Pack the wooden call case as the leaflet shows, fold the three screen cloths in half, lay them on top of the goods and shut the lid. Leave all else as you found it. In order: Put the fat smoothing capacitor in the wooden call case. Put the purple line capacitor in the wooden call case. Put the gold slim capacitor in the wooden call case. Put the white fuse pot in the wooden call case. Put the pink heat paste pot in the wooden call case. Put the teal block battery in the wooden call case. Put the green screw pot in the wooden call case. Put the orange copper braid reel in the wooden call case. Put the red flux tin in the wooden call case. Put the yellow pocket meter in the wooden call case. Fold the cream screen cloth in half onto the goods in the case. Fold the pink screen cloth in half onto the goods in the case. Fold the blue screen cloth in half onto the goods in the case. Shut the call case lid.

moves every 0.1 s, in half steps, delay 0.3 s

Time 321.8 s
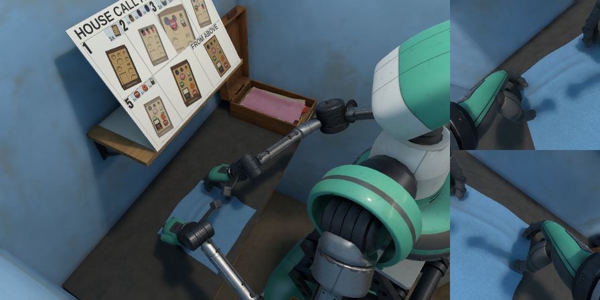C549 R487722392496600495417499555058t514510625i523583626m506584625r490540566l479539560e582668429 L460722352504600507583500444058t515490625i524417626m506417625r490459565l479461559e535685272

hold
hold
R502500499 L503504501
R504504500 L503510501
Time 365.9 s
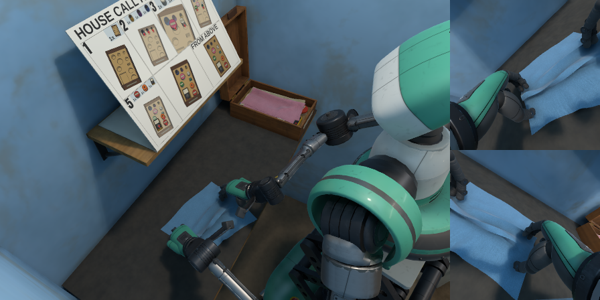C549 R499723381487599502429490570064t515507624i524586626m506586625r490541566l479539559e584676423 L465723347498599513571510430049t515486625i524422626m506422625r490460566l479461559e545684267

R497482503498500501500t500504500 L497494503497500499500t500498500
R494484507497500499500t500501500i500499500m500499500 L497494503t500497500
R491488510497500497500t500507499i500496499m500496499r500500499l500500499 L497496503497500497500
R489492511497500497500t500501500i500499500m500499500r500499500l500501500 L497498503497500497500t500498500
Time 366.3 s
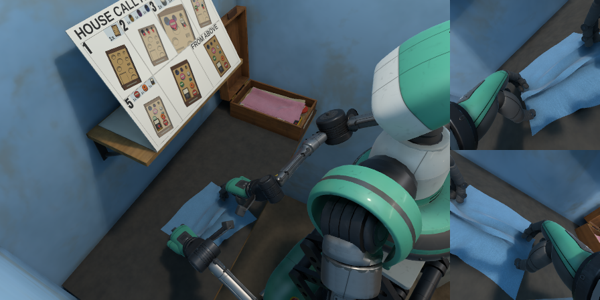C549 R499720381487599502429490570050t515514624i524578626m506579626r490541566l479539559e584675424 L465723347499599513571510430052t515488625i524422626m506422625r490460566l479461559e545684267

R489496511497500497500t500506499i500496499m500496499r500500499l500500499e493488505 L497500503
R489496511497500497500t500498500i500502500m501501500r500500501l500500501 L497500503499500498500
R491498510 L499500503499500498500
R494500507499500498500t500497501 L499500503
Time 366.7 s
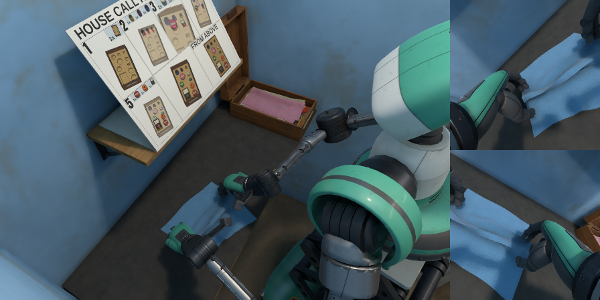C549 R498718382488599500429492570042t515518624i524575625m506575625r490541565l479539559e583674425 L465722347500599511571508430049t515486625i524422626m506422625r490460566l479461559e542684268

R497500503
hold
hold
R495498504496500495500t500498500i500502500m500503500 L501500502t500497500i500503500m500503500
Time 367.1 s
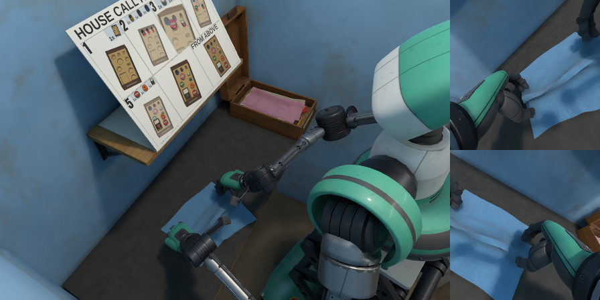C549 R496717384490599498429494570043t515518624i524576625m507576625r490540566l478539560e582672425 L464722348501600510571506430048t515485625i524422626m506422625r490460566l479461559e541684268

R490500508490500491500e492486507 L499502503t500495500i500505500m500505500
R487502512487500488500e487474512 L497504503t500495500i500505500m500505500
R486506512487500488500e485470510 Lt500495500i500506500m500505500
R486508512487500488500e485476506 L497500503t500496500i500506500m500505500
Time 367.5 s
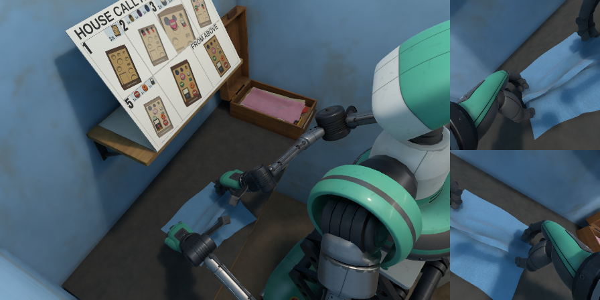C549 R495717385492600497429496570045t515517625i524577625m507577625r490540566l478539560e582672425 L464722348501600510571506430047t515485625i524422626m506422625r490460566l479461559e541684268

R487512512488500487500e488484503 L497500503t500495500i500506500m500505500
R490514508492500490500e493492499 L495500504499500498500t500495500i500506500m500505500
R491514506493500494500 L495500504t500495500i500506500m500505500
R497514503 L497500503t500495500i500506500m500505500
